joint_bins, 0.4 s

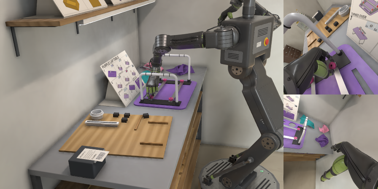R joints 51 79 -7 129 -94 103 -139, 353 -345 410, -1 0 -100, 100 -1 -1, 96, tips 15 -12 123, 21 106 124, 4 106 125, -13 107 122, -28 104 102. L joints 85 28 -123 72 85 -90 163, 486 305 45, 0 0 -100, 45 -89 0, 12, tips 7 -28 124, 21 -65 126, 7 -45 69, -10 -42 62, -21 -40 56. Torso joints 465. Base. Camera -748 1549 742, 68 -64 -36, -70 -71 -5

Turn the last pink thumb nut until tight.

128 128 128 128 128 128 128 255 128 128 128 128 128 128 128 128 128 128 128 128 128 128 128 128 128 128 128 128 128 128 1 123 131 129 132 125 130 128 128 128 128 128 128 128 128 128 128 128 128 128
